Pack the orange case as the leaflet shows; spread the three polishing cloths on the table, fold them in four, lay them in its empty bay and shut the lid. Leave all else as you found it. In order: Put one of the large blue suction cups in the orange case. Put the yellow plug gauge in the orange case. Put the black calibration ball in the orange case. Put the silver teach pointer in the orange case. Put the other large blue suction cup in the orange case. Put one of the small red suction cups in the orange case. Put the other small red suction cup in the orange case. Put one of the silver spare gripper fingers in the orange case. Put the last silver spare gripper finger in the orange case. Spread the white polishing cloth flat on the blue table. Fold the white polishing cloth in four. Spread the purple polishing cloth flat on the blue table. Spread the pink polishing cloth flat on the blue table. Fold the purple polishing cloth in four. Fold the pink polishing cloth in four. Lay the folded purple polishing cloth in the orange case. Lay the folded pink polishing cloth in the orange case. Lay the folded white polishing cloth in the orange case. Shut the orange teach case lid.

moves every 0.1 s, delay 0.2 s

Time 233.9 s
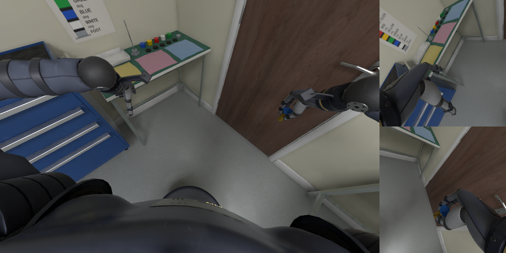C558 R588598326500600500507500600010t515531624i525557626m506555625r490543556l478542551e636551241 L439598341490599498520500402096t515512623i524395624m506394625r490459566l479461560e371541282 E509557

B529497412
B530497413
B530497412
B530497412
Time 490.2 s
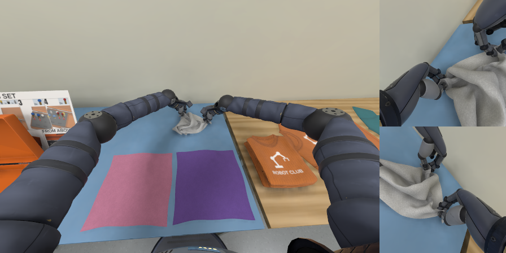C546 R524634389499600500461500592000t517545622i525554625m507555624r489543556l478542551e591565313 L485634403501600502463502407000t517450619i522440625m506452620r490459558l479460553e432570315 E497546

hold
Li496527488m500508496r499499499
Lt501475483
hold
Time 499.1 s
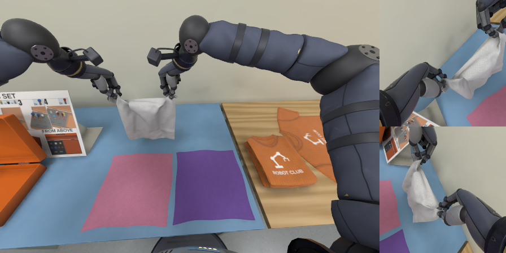C546 R479569353500600500431500573000t517545622i525554625m507556624r489543556l478542551e574530315 L427570349499600500485500401000t519444618i527439627m505459618r490457556l478459551e370539269 E497546

R503531505 L503531506499501500500
R509529515 L508528516
R512524522500501500500 L512523523
R514519526 L514518525
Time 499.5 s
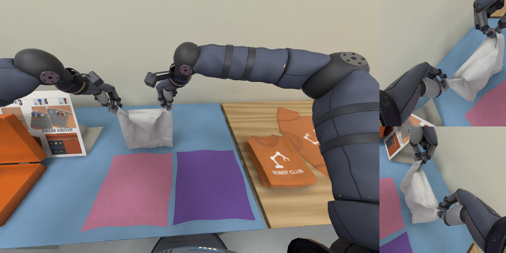C546 R477581353500600500432500573000t517545622i525554625m507556624r489543556l478542551e572534317 L425582349500600499482499402000t519444618i527439627m505459618r490457556l478459551e367543265 E497546

R517515526 L517514525
R521513523e511509499 L521513523
R527510518e517506496 L527510518
R531507514e522506494 L530507513e518496524
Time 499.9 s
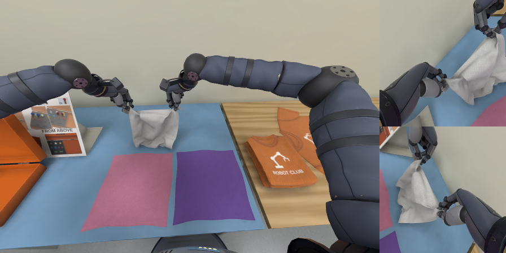C546 R483589363500600500432500573000t517545622i525554625m507556624r489543556l478542551e575541318 L431589359500600499482499402000t519444618i527439627m505459618r490457556l478459551e372544274 E497546

R533506511 L532506510e519494523
R533505509 L533505509
R533505509 L533505509
R533505509 L532505509
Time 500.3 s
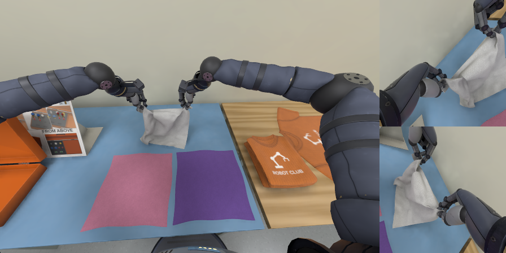C546 R496593370500600500432500573000t517545622i525554625m507556624r489543556l478542551e583543316 L444593365500600499482499402000t519444618i527439627m505459618r490457556l478459551e379543285 E497546

R529505508 L529504508
R525504507 L524503507
R518502505 L518503505
R513501503 L512502503
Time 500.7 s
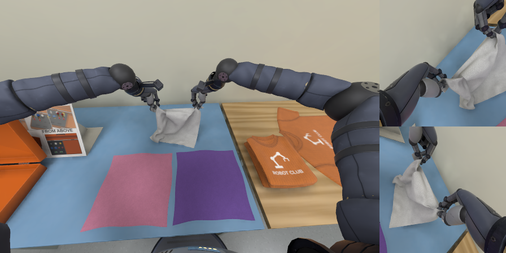C546 R509595373500600500432500573000t517545622i525554625m507556624r489543556l478542551e592547312 L457595369500600499482499402000t519444618i527439627m505459618r490457556l478459551e388543294 E497546

R506501502 L506501501
R502500501
L500500500
hold
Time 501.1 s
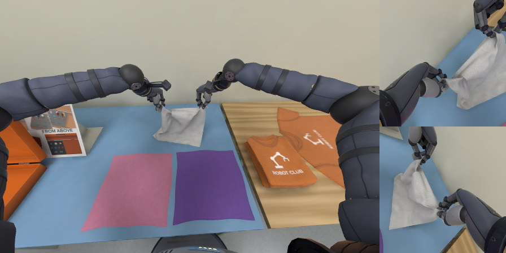C546 R514596375500600500432500573000t517545622i525554625m507556624r489543556l478542551e595548310 L462596370500600499483499402000t519444618i527439627m505459618r490457556l478459551e392543298 E497546

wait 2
R500502502 L500501503501500500500e502498501
R500504505501499500500 L500503508502501500500e503499502
R501507509 L500506514502503500500
R501509512501499501500e497503502 L500509519503504500500
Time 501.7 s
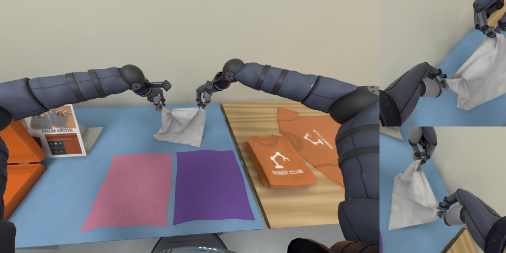C546 R514596375500600500432500573000t517545622i525554625m507556624r489543556l478542551e595548311 L462596371500600500482500402000t519444618i527439627m505459618r490457556l478459551e392543298 E497546

R500512515502499501500 L500511523504505500500
R501513517502499500500 L501512526505505500500
R501515519502498500500 L501513528505505500500
R501516520503498501500 L501513529505506500500
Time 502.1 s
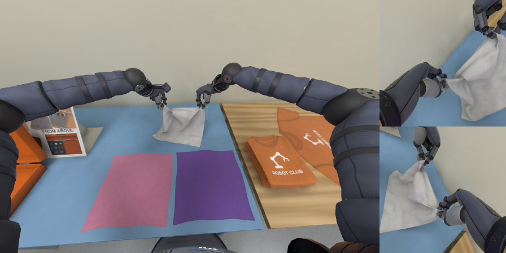C546 R514601381500600502431498572000t517545622i525554625m507556624r489543556l478542551e594550312 L462600380500600505476505403000t519444618i527439627m505459618r490457556l478459551e395546300 E497546

R502517520503499501500 L501514528506506499500
R503517519503499500500 L501515527507506499500
R502518518503499500500 L501517526507505500500e512511507
R502518519504499501500e491512504 L502518526507505500500
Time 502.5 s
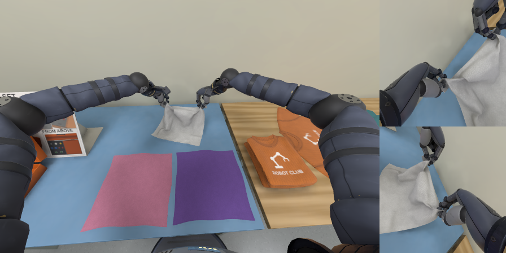C546 R515608389499600506429495571000t517545622i525554625m507555624r489543556l478542551e590555314 L462606392501599512468512406000t519444618i527439627m505458618r490457556l478459551e399552304 E497546

R503519519504499501500e492511502 L503518525507506500500
R504518518504499501500 L504519524507506501500
R503519516504499501500 L503520523508506501500
R502516515504499501500 L503520523508505500500
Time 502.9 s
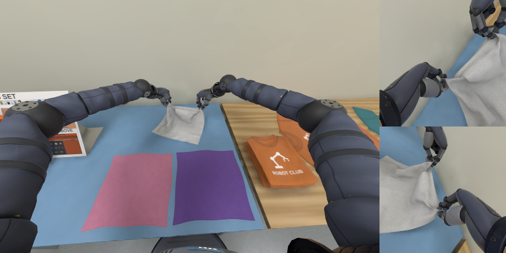C546 R515616398498599511428491569000t517545622i525554625m507555624r489543556l478542551e586561316 L463614403502598521460520411000t519444618i527439627m505458618r490457556l478459551e405557307 E497546

R502514513503499500500 L502518521507504500500
R502512512503499500500 L502515517506504500500
R502509509 L502511513505503500500
R501506506502500500500 L501508510503502500500
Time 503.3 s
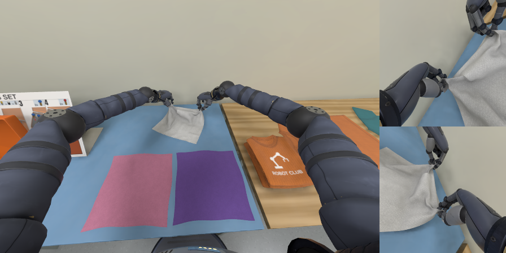C546 R516623404497599515427487567000t517545622i525554625m507555624r489543556l478542551e582567317 L465622413503595531454529416000t519444618i527439627m505458618r490457556l478459551e413565310 E497546

R501504503 L500504505
hold
hold
hold
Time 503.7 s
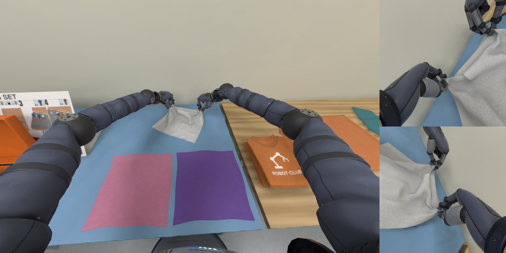C546 R517626407497598517427486567000t517545622i525554625m507555624r489543556l478542551e579570317 L465625417504594534451531418000t519444618i527439627m505458618r490457556l478459551e417570311 E497546

R500499500 L500500500
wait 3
R500495497 L500496497
R499490495499500500500 L500491493498500500500
R499482491498500500500 L499484488496499501500
